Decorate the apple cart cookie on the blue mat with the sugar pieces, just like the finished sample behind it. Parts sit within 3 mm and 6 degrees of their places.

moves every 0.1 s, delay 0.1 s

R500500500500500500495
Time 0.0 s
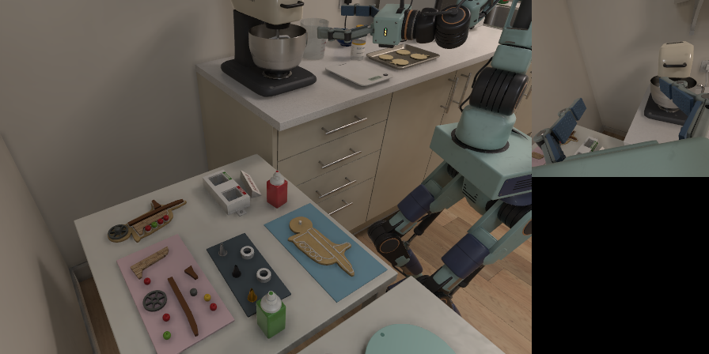C537 R538562494415507553551486585138e664516498

R500499496
R500498490500501500483
R498505478497505497500
R497518465494510492481
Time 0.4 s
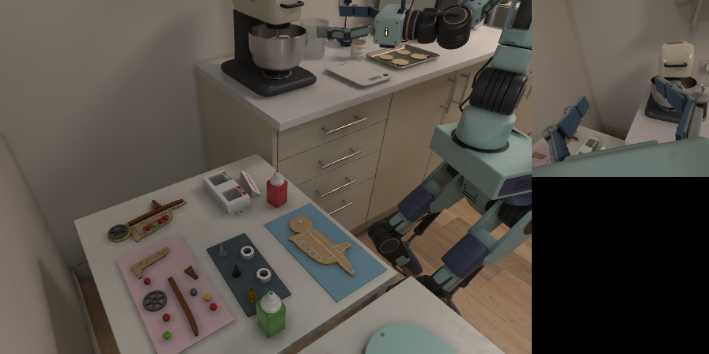C537 R538562491416508554553487584122e663516497

R496526459491516488500
R496527461487522486484
R496525464484524485500
R496525467482525485485
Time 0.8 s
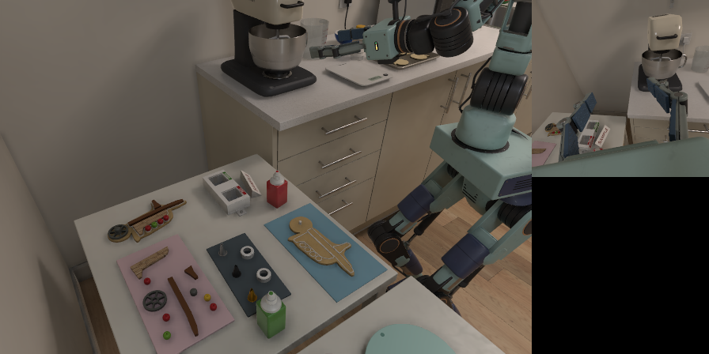C537 R536572474436531571571489569099e646512477

R495524470480525487500
R495524470478525489485
R495525470477525491500
R495525471477525493485
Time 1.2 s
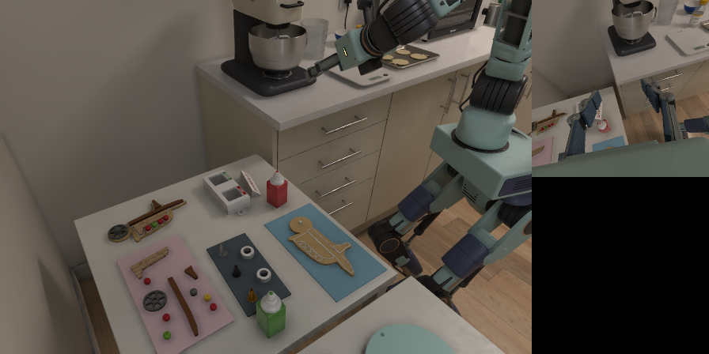C537 R534583460473562573591491541078e628517455

R495525473477525495500
R496525474476525497485
R497526475475524499500
R498526475475524502483
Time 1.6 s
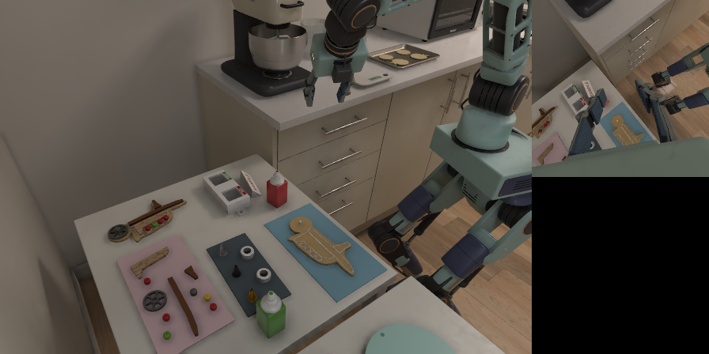C537 R532594448502586552600493507058e612525447

R499526475476525504500
R499527475476525506500
R500527475476524508500
R502528475476525510500
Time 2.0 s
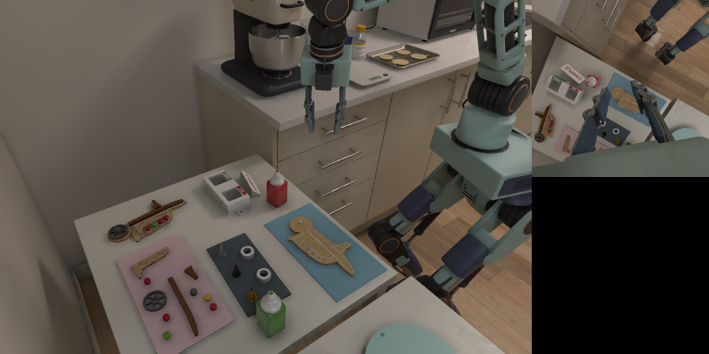C537 R531606438508598517596497472045e608526451

R503530473477525512500
R503533470478525514500
R503535467482522514500
R503536465487517512500
